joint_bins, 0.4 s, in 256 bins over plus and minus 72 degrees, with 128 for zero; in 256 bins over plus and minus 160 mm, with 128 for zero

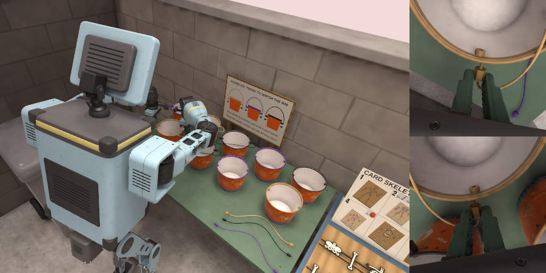R joints 91 10 -84 61 76 -87 -46, 573 -70 127, 1 -2 -100, 100 10 1, 12. L joints 91 25 -85 76 79 -87 -34, 550 150 127, -1 0 -100, -99 -10 1, 13. Torso joints 490. Base. Camera -465 -623 1081, 71 30 -64, 43 -90 5

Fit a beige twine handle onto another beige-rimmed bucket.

128 125 128 125 128 128 127 1 128 126 128 125 128 128 127 1 128 128 128 128
